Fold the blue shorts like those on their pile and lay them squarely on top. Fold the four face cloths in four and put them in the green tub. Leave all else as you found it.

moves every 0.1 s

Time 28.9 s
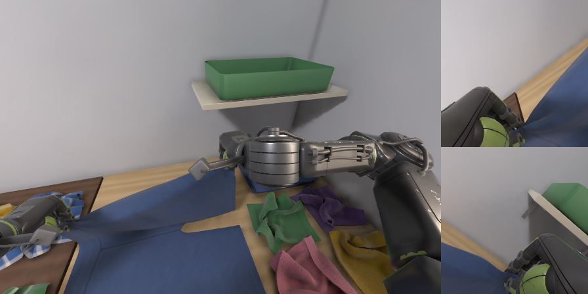C534 R500571335490593536475463589000t517539624i522553626m504552625r488547622l472549609e584552318 L400597308492596528526529408001t515465625i522448626m503449626r487453622l473451609e366558209 E485535

hold
hold
hold
hold
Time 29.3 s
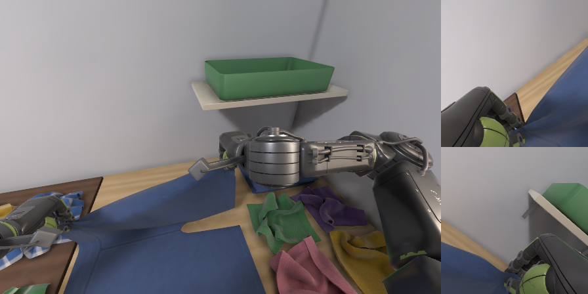C535 R500571335490593536475463589000t517539624i522553626m504552625r488547622l472549609e584552318 L400598307492596528526530408001t515465625i522448626m503449626r487453622l473451609e366558209 E485535

hold
hold
hold
hold
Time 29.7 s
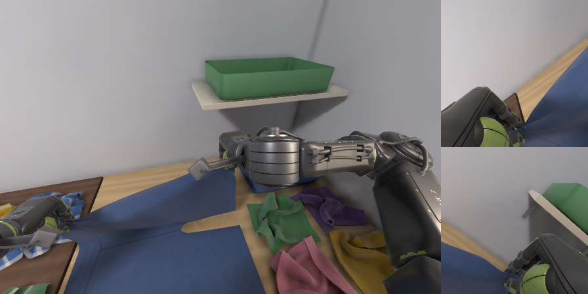C535 R500571335490593536475463589000t517539624i522553626m504552625r488547622l472549609e584552318 L400597308492596528526530408001t515465625i522448626m503449626r487453622l473451609e366558209 E485535

R501499499501500500500
hold
hold
hold
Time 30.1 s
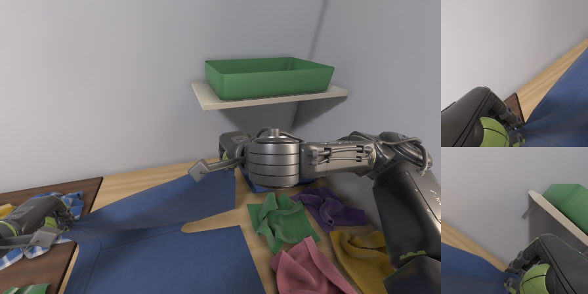C535 R500571335490593536475462589000t517539624i522553626m504552625r488547622l472549609e584552318 L400597308492596528526530408001t515465625i522448626m503449626r487453622l473451609e366558209 E485535

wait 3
L500499500
R501498500 B499500500
R501498501 L501499501 B498500500
R501498502 L501498502 B497501500
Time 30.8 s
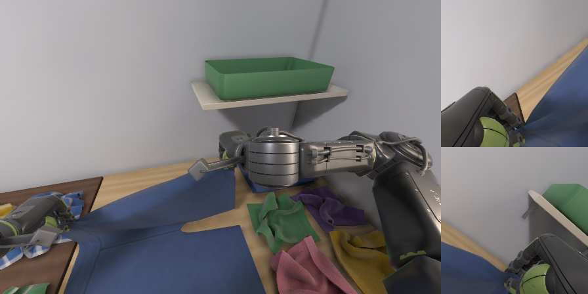C535 R500571335490593536475462589000t517539624i522553626m504552625r488547622l472549609e584552318 L400598308492596528526529408001t515465625i522448626m503449626r487453622l473451609e366558209 E485535

R501499503 L500498503 B497501500
R500499503 L500499504 B496501500
R500499505 L500499505 B495501500
R501499506 L500499505 B493501500
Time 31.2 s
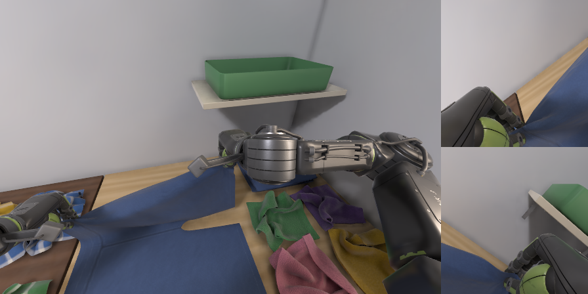C535 R500571337490593536475462589000t517539624i522553626m504552625r488547622l472549609e584553318 L400598310492596528526529408001t515465625i522448626m503449626r487453622l473451609e366558211 E485535

R501499506 L500498506 B493501500
R501498506 L500498506 B492501500
R500498508 L499499508 B491501500
R500499509 L500499509 B491501500
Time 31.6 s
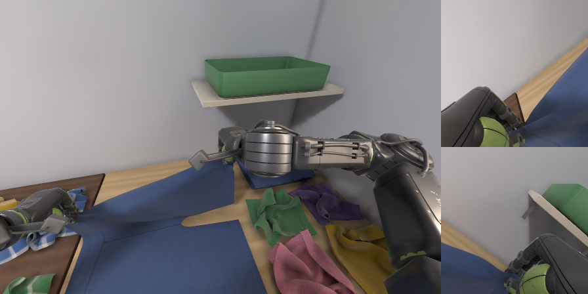C535 R500571341490593536475462589000t517539624i522553626m504552625r488547622l472549609e584553318 L399598313492596528526529408001t515465625i522448626m503449626r487453622l473451609e366559214 E485535

R500499509e504499499 L500498509 B490502500
R500499510e502498499 L499499511 B489502500
R500498510 L499499510 B488502500
R500498511 L499498511 B488502500
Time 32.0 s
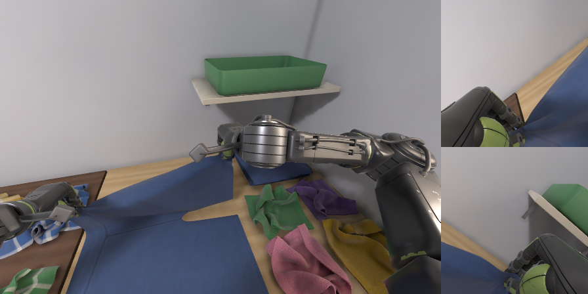C535 R499571345490593536475462589000t517539624i522553626m504552625r488547622l472549609e585553317 L399597318492596528526529408001t515465625i522448626m503449626r487453622l473451609e366560218 E485535

R500499512 L500498512 B487502500
R500499513 L499499513 B487502500
R500499513 L499499513 B486502500
R500498514 L499499514 B486502500
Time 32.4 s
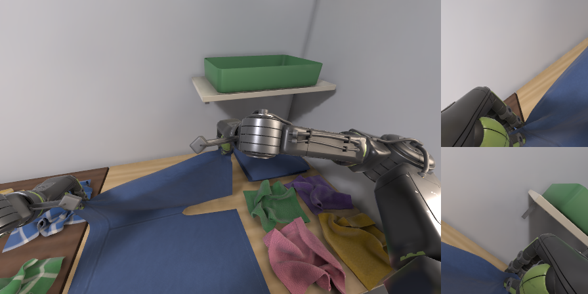C535 R498571351490593536475463589000t517539624i522553626m504552625r488547622l472549609e585554317 L398597324492596528526529408001t515465625i522448626m503449626r487453622l473451609e366561223 E485535

R500498514 L500499514 B485502500
R499498514 L499498514e502499513 B485502500
R499499514 L499498515e503498515 B484502501
R499499515 L499498515 B484503501
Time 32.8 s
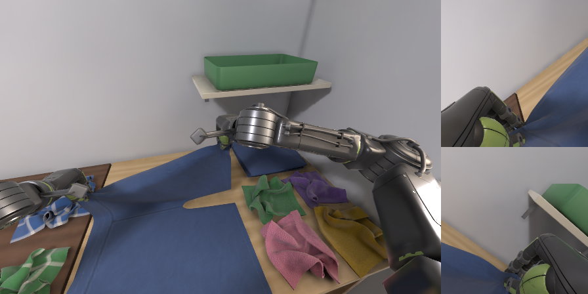C535 R497571358490593536474463589000t517539624i522553626m504552625r488547622l472549609e584554318 L397597331492596528526529408001t515465625i522448626m503449626r487453622l473451609e367561229 E485535

R500499516 L499499515 B483503500
R499498515 L498499516 B483503500
R500498515 L499498516 B483502500
R500498516e497499502 L499498516 B484502500
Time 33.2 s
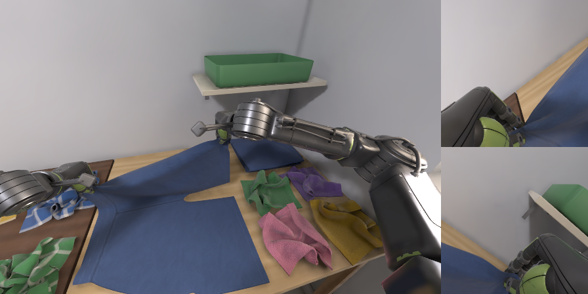C535 R497571365490593536474463589000t517539624i522553626m504552625r488547622l472549609e583555318 L396597338492596528526529408001t515465625i522448626m503449626r487453622l473451609e369562235 E485535

R500499517e497498502 L499499517 B483503500
R499498517e496499503 L499499517 B483503500
R498498516e495501503 L499499515 B483503500
R499498516e495501503 L499498515 B483502500
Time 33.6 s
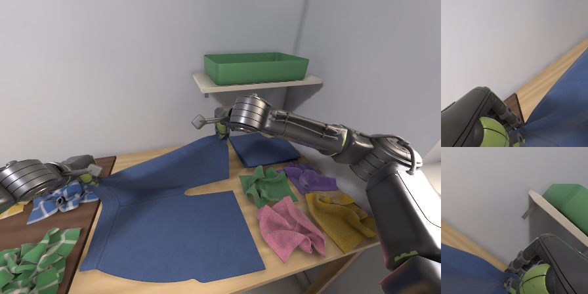C535 R495571373490593536474463589000t517539624i522553626m504552625r488547622l472549609e581554319 L396597346492596528526529408001t515465625i522448626m503449626r487453622l473451609e370563241 E485535

R500498516e495500503 L499498516 B483502500
R500498516e495500503 L499498516 B483503500
R500499516e496501502 L499499516 B484503500
R499499515e494501503 L498499515 B484502500
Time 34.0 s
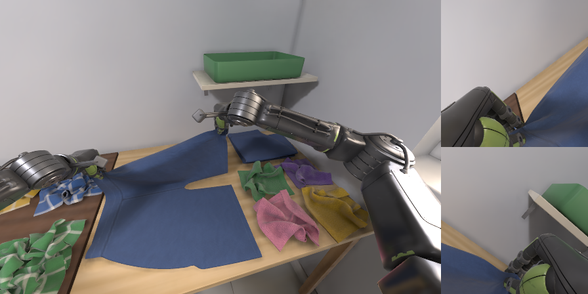C535 R495571380490593536474463589000t517539624i522553626m504552625r488547622l472549609e578554320 L395597353492596528526529408001t515465625i522448626m503449626r487453622l473451609e373563247 E485535

R499499515e494500503 L499498516 B484502500
R500498515e494500503 L499498515 B484503500
R500497514e494500503 L499498514 B485503500
R499498513e493500503 L499499514 B485502500
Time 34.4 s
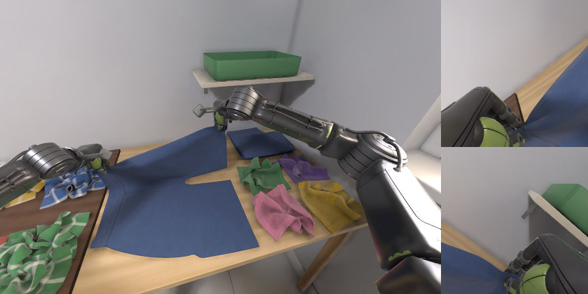C535 R494571387490593536474463589000t517539624i522553626m504552625r488547622l472549609e576554321 L394597360492596528526529408001t515465625i522448626m503449626r487453622l473451609e375563253 E485535

R499499513e493500503 L499499514 B485502500
R500499513e493500503 L499498513 B486502500
R500498512e493500503 L499498512 B487502500
R499498512e493500503 L499498512 B487502500
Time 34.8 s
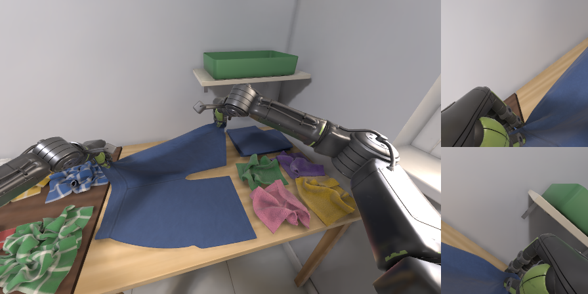C535 R493571393490593536474463589000t517539624i522553626m504552625r488547622l472549609e573554322 L393598366492596528526529408001t515465625i522448626m503449626r487453622l473451609e378563258 E485535

R499499512e493500503 L499499511 B487502501
R500498510e494500502 L499498510 B488502501
R501498509e494499502 L500498510 B489502500
R500499509 L500498510 B490501499
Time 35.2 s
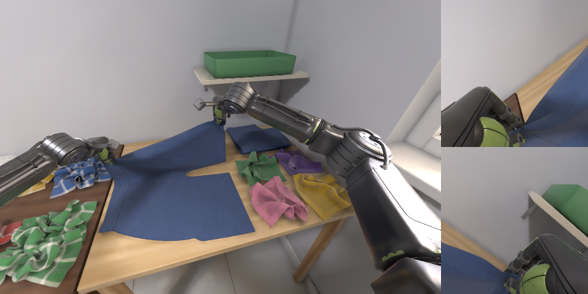C535 R493572398490593536475463589000t517539624i522553626m504552625r488547622l472549609e570554323 L392598371492596528526529408001t515465625i522448626m503449626r487453622l473451609e381563262 E485535

R499499509 L499499509 B491501500
R501499508 L499499507 B492501500
R501498507 L500498506 B492501500
R500497505 L500498506 B493501500
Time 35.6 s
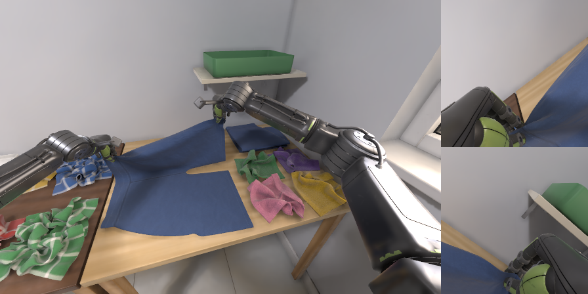C535 R492572402490593536474463589000t517539624i522553626m504552625r488547622l472549609e568554323 L392598375492596528526529408001t515465625i522448626m503449626r487453622l473451609e383563264 E485535

R500498504 L499498505 B494501500
R500498504 L500499504 B495501500
R500499504 L500499504 B495501500
R500498503 L500499503 B496501500
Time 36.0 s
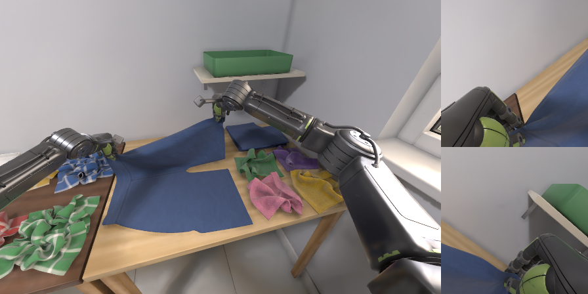C535 R492572404490593536474463589000t517539624i522553626m504552625r488547622l472549609e566554323 L392598377492596528526529408001t515465625i522448626m503449626r487453622l473451609e385563266 E485535

R501498501 L500498501 B497500500
R501498500
R501499500
hold
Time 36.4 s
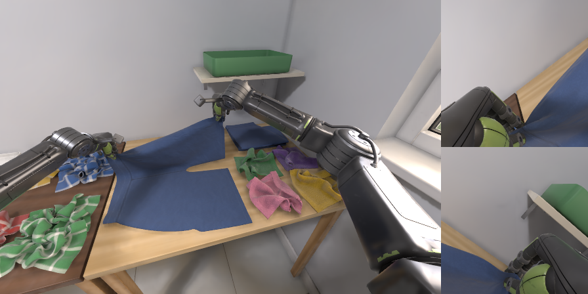C535 R492572405490593536474463589000t517539624i522553626m504552625r488547622l472549609e565554324 L392598378492596528526529408001t515465625i522448626m503449626r487453622l473451609e385563267 E485535

L500499500
hold
hold
hold
hold
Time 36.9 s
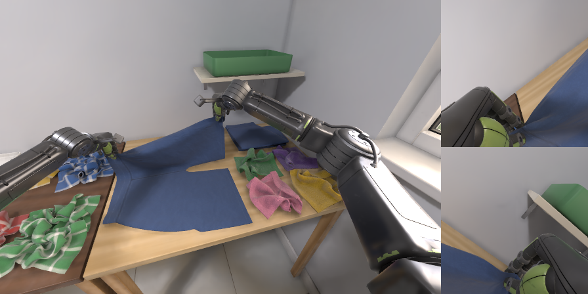C535 R492572405490593536474463589000t517539624i522553626m504552625r488547622l472549609e566554323 L392598378492596528526529408001t515465625i522448626m503449626r487453622l473451609e386563267 E485535

hold
R502499494 L501499495501500500500
R503499487501500500500 L502499491502500500500
R505500480502500501500 L503499486503500501500
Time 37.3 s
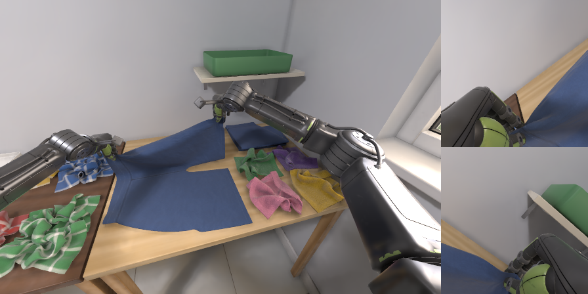C535 R492572402490592537475462589000t517539624i522553626m504552625r488547622l472549609e568555323 L392598376492595530526531409001t515465625i522448626m503449626r487453622l473451609e384564265 E485535

R507501477502500501500 L504500483504500501500
R507502475502500501500 L504501483504500501500
R506502475503500501500 L504502484503500501500
R506504476 L504501484503500501500
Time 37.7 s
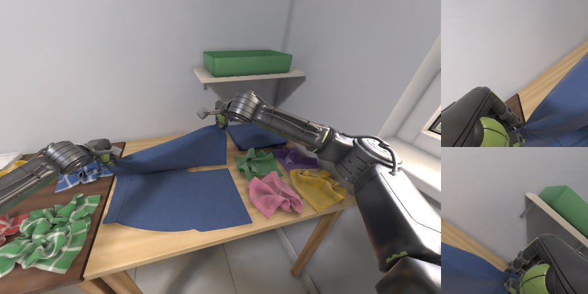C535 R495574392488590541475457587000t517539624i522553626m504552625r488547622l472549609e576558321 L394599370490593535525537410001t515465625i522448626m503449626r487453622l473451609e380566259 E485535

R507505477502500500500 L503502484504500501500
R506505477503500500500e514503494 L503503485504500501500
R506506477503500501500e513502494 L504503485504500501500
R506505477502500501500 L504502486504500501500
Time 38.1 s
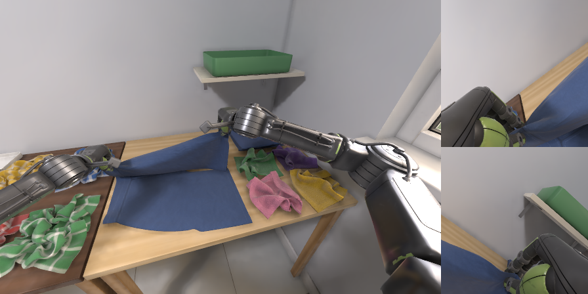C535 R498576382487589545476454585000t517539624i522553626m504552625r488547622l472549609e583559318 L395600364488590541525543413001t515465625i522448626m503449626r487453622l473451609e376569253 E485535

R507506477502500501500 L503503486503500501500
R506507478503500501500 L503504487503500501500
R506509478503500500500 L503505487504500501500
R506510478503500500500 L504505488504500501500
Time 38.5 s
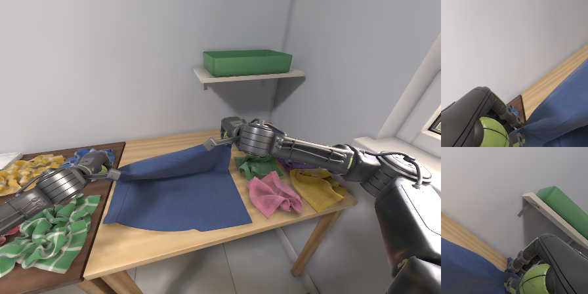C535 R500580373486586549476449583000t517539624i522553626m504552625r488547622l472549609e588563315 L397602358487588546524548415001t515464625i522448626m503449626r487453622l473451609e374572247 E485535

R506511478503500501500 L503506488504500501500e497503491
R506513478503500501500 L503507488503500501500
R506514479503500501500 L504507489503500501500
R506515480503500501500 L503508489504500500500
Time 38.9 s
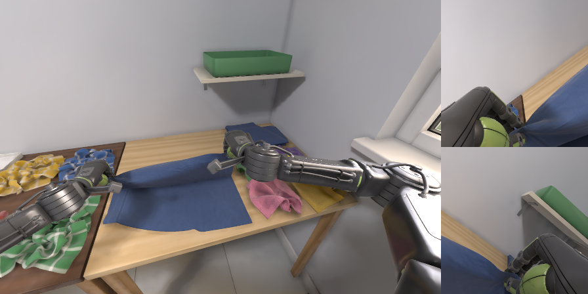C535 R503586364485584553478445580000t517539624i522553626m504552625r488547622l472549609e592567312 L398606354486585550523552418001t515464625i522448626m503449626r487453622l473451609e373574243 E485535

R506515481503500500500 L503508489504500501500
R505515482503500500500 L503507490503500501500
R505516483503500501500e505506494 L502507491503500501500
R504517484503500501500e506507494 L502507491504500501500
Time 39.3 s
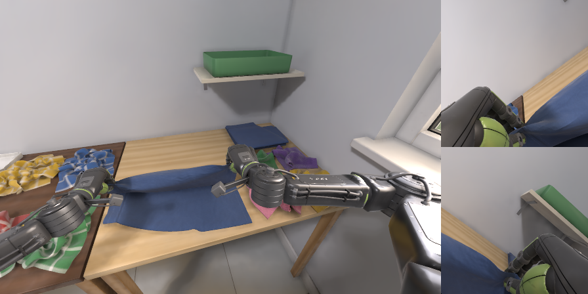C535 R505593357484581557478441578000t517539624i522553626m504552625r488547622l472549609e596571309 L399610350484582555522557421001t515464625i522448626m503449626r487453622l473451609e373577239 E485535

R504517485503500501500 L503507491504500501500
R504517486503500501500 L503507491504500501500
R504519486503500500500 L502508492504500501500
R504520487503500500500 L502508492504500501500
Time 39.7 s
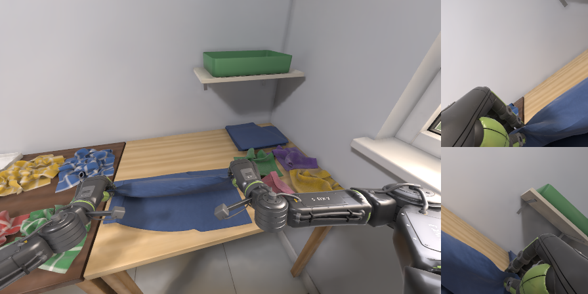C535 R507602351483578561479437575000t517539624i522553626m504552625r488547622l472549609e597576306 L400613347483578560521562424001t515464625i522448626m503449626r487453622l473451609e373581236 E485535

R503521488503500501500 L502507493503500501500
R503522489503500501500 L502507493503499501500
R503522490503500501500 L502507493504499500500
R503518492 L502505495503500500500
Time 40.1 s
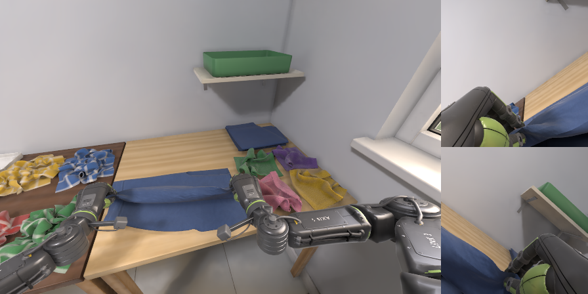C535 R508611347482575564480434572000t517539624i522553626m504552625r488547622l472549609e599582302 L401617345482575563521566428001t515464625i522448626m503449626r487453622l473451609e373584233 E485535

R502513494501500500500e500504498 L501503496502500501500
R501506497 L501502498
hold
L500499499
hold
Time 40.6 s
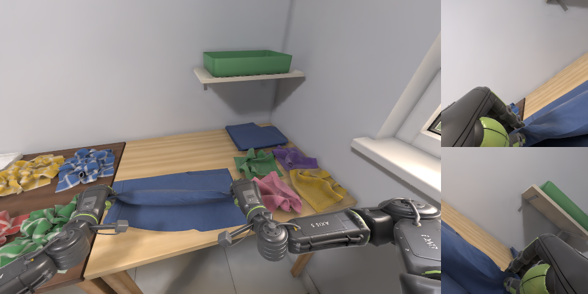C535 R508614346482574564480433572000t517539624i522553626m504552625r488547622l472549609e599584302 L401617344482574564520567428001t515464625i522448626m503449626r487453622l473451609e373585233 E485535

hold
hold
hold
L499499499
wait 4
